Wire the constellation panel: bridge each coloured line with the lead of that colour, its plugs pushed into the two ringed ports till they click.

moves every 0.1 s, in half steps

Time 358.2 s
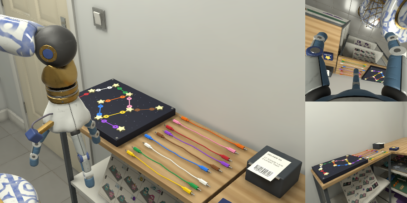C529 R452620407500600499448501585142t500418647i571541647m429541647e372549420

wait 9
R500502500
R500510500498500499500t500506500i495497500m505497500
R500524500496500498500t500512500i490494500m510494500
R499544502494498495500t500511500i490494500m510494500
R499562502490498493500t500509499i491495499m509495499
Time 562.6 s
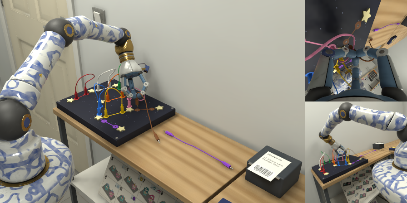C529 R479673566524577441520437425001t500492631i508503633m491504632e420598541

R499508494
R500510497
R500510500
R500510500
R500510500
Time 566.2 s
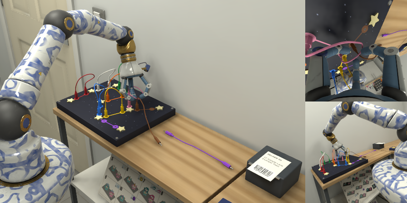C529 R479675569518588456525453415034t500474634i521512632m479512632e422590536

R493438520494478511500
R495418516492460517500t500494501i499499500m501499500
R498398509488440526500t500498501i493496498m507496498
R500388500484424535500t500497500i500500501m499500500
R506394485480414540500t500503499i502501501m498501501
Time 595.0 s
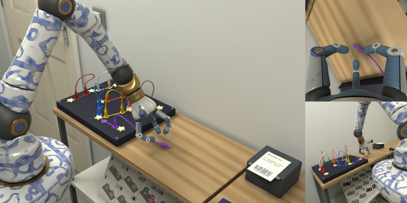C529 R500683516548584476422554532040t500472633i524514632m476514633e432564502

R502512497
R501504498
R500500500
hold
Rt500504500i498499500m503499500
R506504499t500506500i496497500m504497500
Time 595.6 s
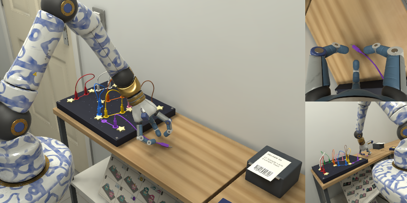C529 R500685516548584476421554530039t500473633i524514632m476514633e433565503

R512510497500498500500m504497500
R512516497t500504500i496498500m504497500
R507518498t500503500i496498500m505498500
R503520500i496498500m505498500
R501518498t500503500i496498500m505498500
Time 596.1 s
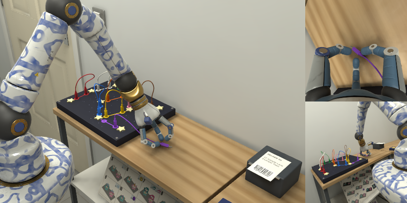C529 R502689515548584476421554529025t500480633i518510633m483510633e435568506

R500514500t500504500i496498500m504497500
R497508500t500504500i496498500m504497500
R497504500t500504500i496497500m504497500
R500504500t500504500i496497500m505497500
Rt500505500i496497500m505498500
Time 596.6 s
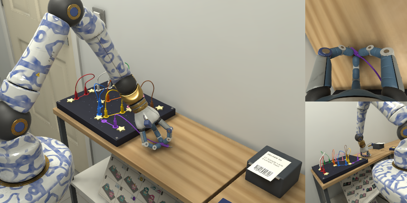C529 R502692515548584476421554529012t500485633i513507633m489506633e436570507

R500500500t500505500i495498500m505497500
Rt500500499i499500499m502499499
Rt500502497i495498496m505497495
R500494500t500502497i495497495m506497494
R501486498t500505497i493496495m507496494
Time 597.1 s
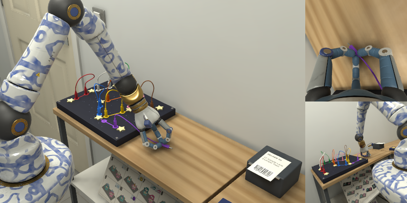C529 R502691515548584476421554529006t500489631i511505632m491504633e436569507

R501476498i492496495m508496494
R503472500i491496495m509496494
R503468500i490496493m510495493
R502468501t500504498i489496492
R500472500m511495491
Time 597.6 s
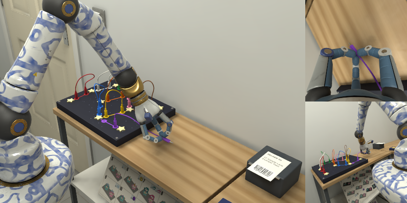C529 R502684515549584477421554529005t500490630i511505633m491504633e433565502

R501480498t500504498i488495491m512495490
R501490498
hold
hold
hold
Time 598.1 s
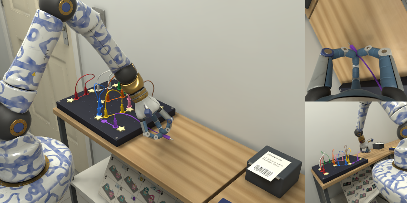C529 R503681515549584476421554529004t500491629i511505633m491504633e432564501

Rt500503500i487495490m513495489
hold
hold
Rt500504498i489495493m511495492
hold
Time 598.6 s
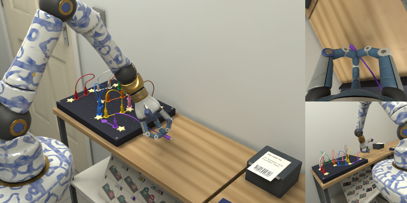C529 R503681515549584476421554529002t500492630i509504632m492503632e432564501

R498490503498498503500
R490478507494494511500
R480460513489488524500t500505498i489495492m512494491
R467444521485482541500
R449442535483476552500
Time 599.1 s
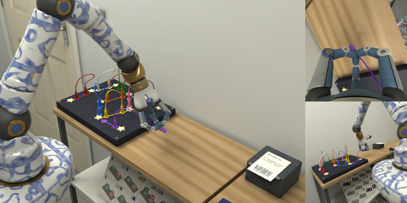C529 R498673518536589473411542519001t500493630i509504633m492503633e432561495

R432450544483470562500
R418466554487468568500
R409486559490466570500
R403496560496466569500
R402500562500468570500
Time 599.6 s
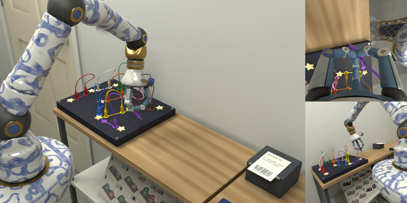C529 R475666532490594468402485488001t500493630i509504633m492504633e440566496

R403504560506470569500
R406510560510472570500
R417518551512476561500
R436526539512480551500
R458530523510488537500
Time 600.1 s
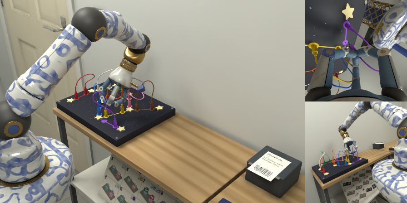C529 R452669546448579467430439463001t500493630i509504633m492504633e452580503

R479528512506494522500
R492518504504498511500
R497508500
hold
hold
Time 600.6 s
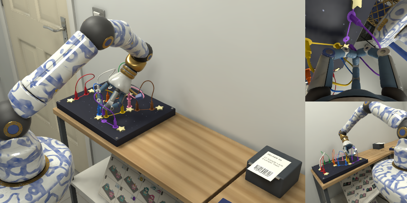C529 R449673548441574468438433459001t500493630i509504633m492504633e456586504

hold
R497504498496500495500
R494508498494500491500
R496510499496500492500
R500512500
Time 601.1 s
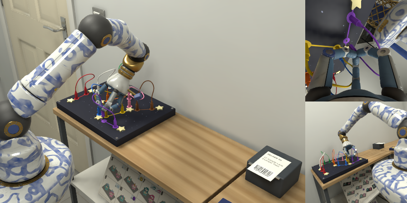C529 R448675547444576466435435460001t500493630i509504633m492504633e455585505

R500512500
R500510500
R500510500
R500510500
hold
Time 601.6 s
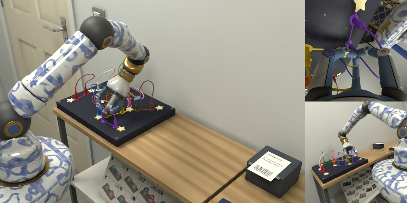C529 R448678547445576466435435460001t500493630i509504633m492504633e455586506

hold
hold
R500508500506500489500
R500512500513500480500
R498514499516500475500
R500514497515500476500i488494491m513493490
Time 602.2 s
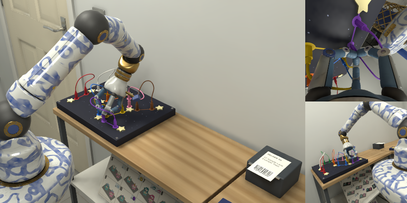C529 R448679548454584472428446456001t500494630i509505633m492504633e452580503

R501518498509500484500
R500524500
R500526500
R500524500
R498520499
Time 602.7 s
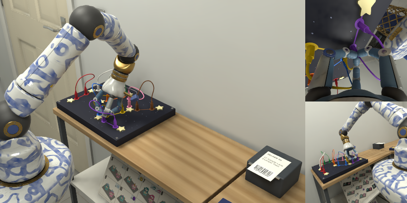C529 R448681548460588475425453454002t500494629i510506631m492506632e450578502

R498516499
R498508499
R498500499
R498498499
hold
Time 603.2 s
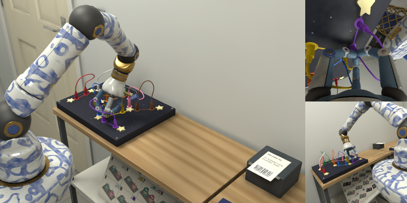C529 R448680548460588475425453454001t500493630i510504633m492504633e450577502

hold
R500500500m512493491
R500498500t500498502i496499498m504498498
R503492502t500480511i512508507m487508507
R506486505t500469512i525516510m474516510
R512472507500502500500t500470510i527518510m471518510
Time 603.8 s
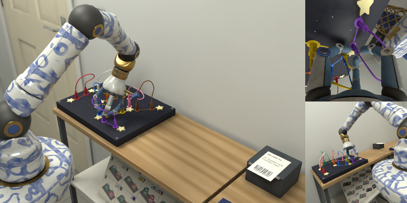C529 R449678548460588475425453454039t500471641i524513641m477513641e450577502

R517458510i518511505m478513505
R516436509501506496500m486509501
R514416508502510491500i502501500m496503500
R508396503501516488500m501499500
R507386498502520487500
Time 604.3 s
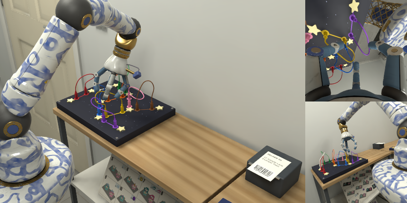C529 R453657550465591480417460461068t500459644i536521644m462522644e443569497

R518396483504524485500
R533416465504526485500
R557448443504526485500
R578474426504526485500
R592490414505526486500
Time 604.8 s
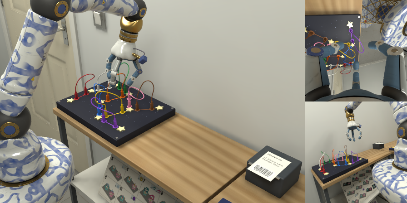C529 R467641537475596492405474482067t500459644i536521644m463521644e432558485

R593498412505526486500
R580500422504524488500
R563500439503518490500
R540498463503512492500
R522496481501506496500
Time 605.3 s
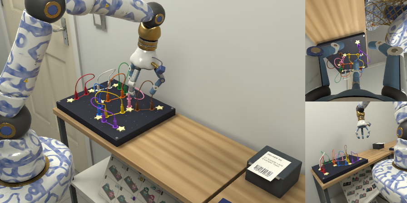C529 R484640521482598499402482497067t500459644i536521644m463521644e431557477

R508496493500502497500
hold
hold
hold
hold
